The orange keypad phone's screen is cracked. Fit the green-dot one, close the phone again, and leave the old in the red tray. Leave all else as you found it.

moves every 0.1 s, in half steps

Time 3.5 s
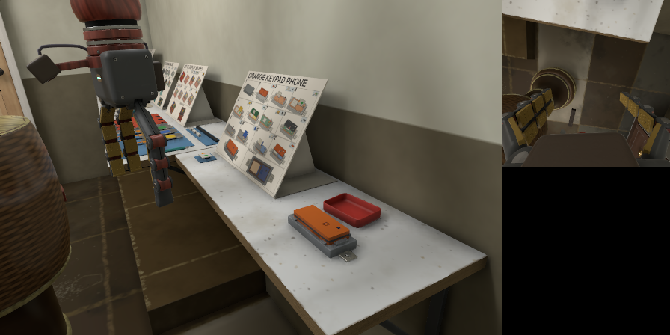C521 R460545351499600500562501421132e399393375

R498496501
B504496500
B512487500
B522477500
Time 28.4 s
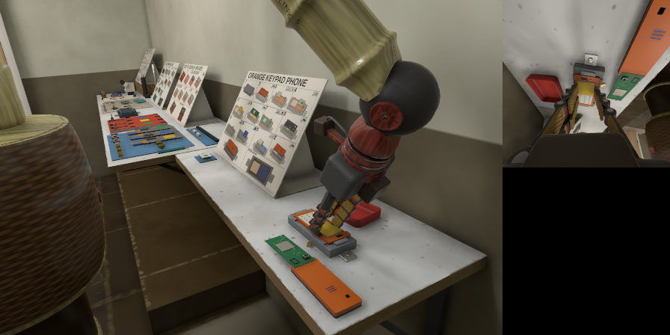C521 R529576376483585550418516445033e467445364

R495484498
R488472496499502498500
R465470491497506497500
R433482484492514495500
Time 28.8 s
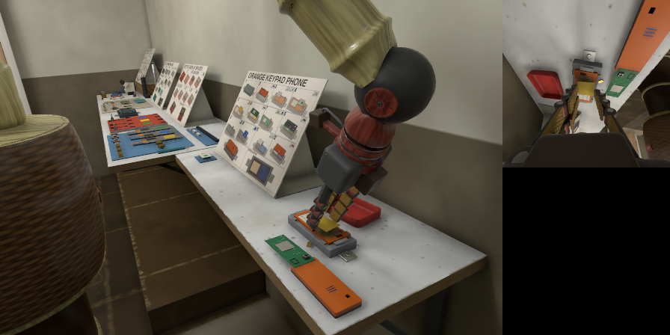C521 R526573375485586549418517445033e464439363

R411496479489518493500
R411510477488518496500
R434524482490512497500
R468536493
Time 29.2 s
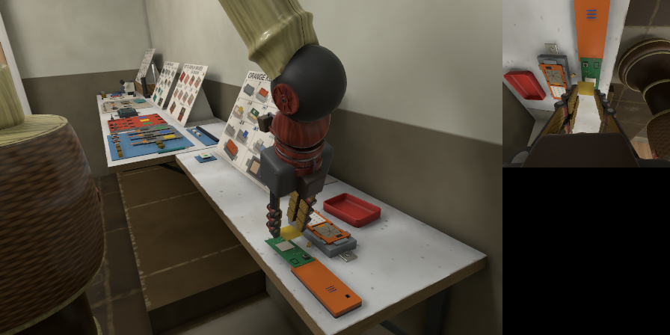C521 R509575371494590544413517455033e454428362

R491530499
R498514501
R498498501500500500500
hold
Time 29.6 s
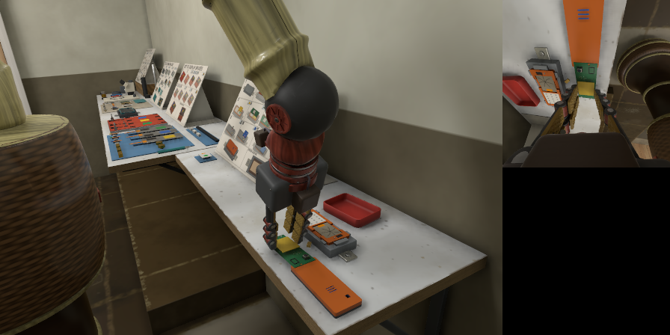C521 R509579371494590543412516454033e455431361

hold
hold
R496500501
R496502499
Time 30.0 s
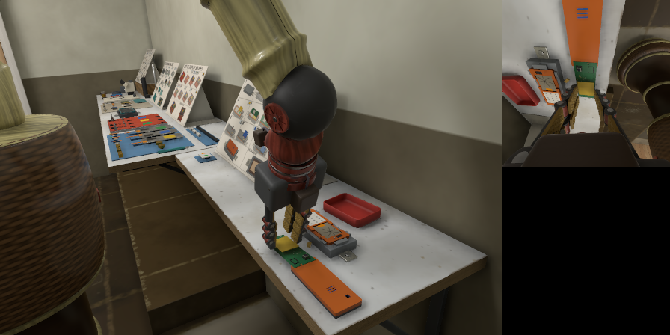C521 R509579371494590543412516455033e455431361

R496504499
R497502499500498500506
hold
hold
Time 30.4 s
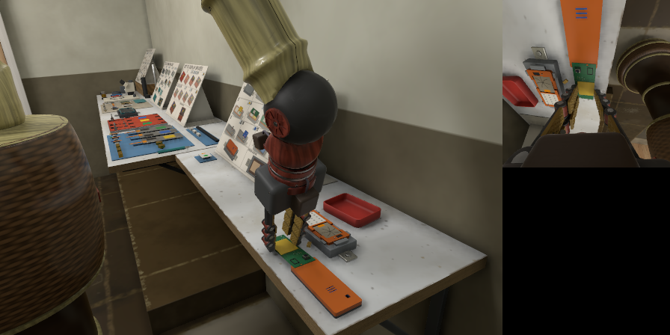C521 R508580371493590543413516454033e456432361

hold
hold
hold
hold
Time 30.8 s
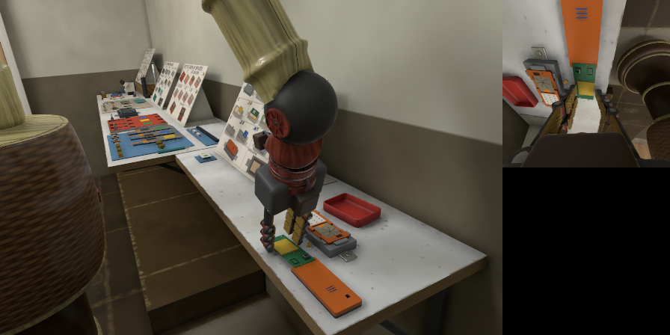C521 R508580371493590543413516454040e456432361

R496488501
R496480501
R498470501
R505464502
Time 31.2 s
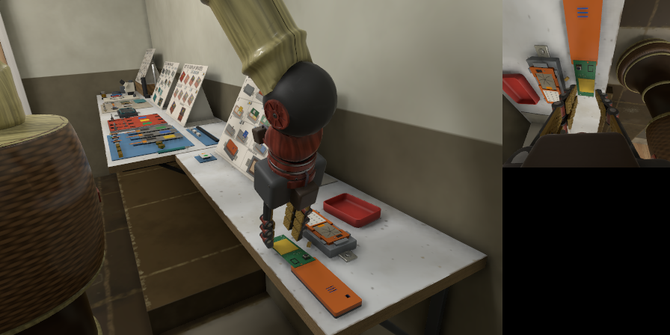C521 R508577371494590543413516454040e455429362

R531464510503502501500
R556470518508502504500
R572482523510500505500
R574490522512500504500
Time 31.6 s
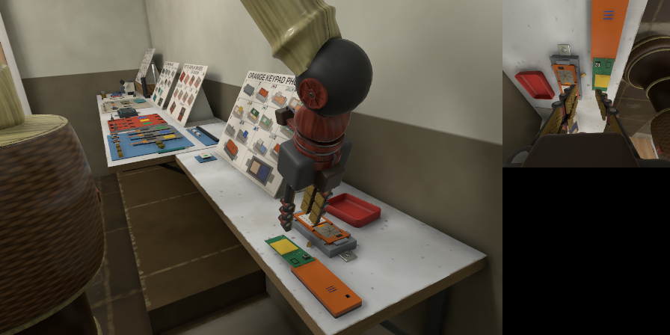C521 R519572374492588547412516455040e458432363

R560494519510502503500
R539494514507502502500
R518494508
R503494503
